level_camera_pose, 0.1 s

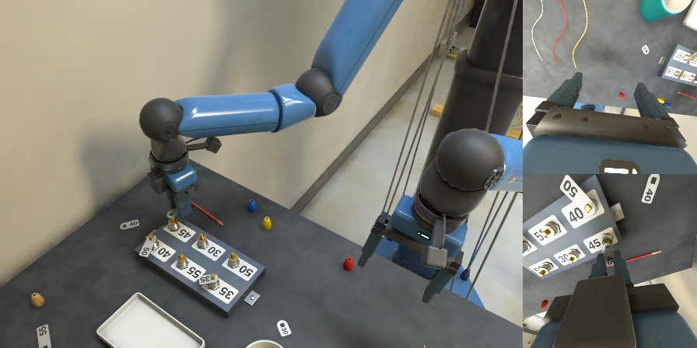R -164 678 636, 2 100 3, -64 -1 77, 18. L 207 576 401, -20 98 -6, -85 -15 50, 94. Camera 1602, 0 68 73, 100 0 0
R459670409502600503436499577018 L552644350480598494415485550094

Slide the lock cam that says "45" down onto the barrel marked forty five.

R459670409501600503436498577000
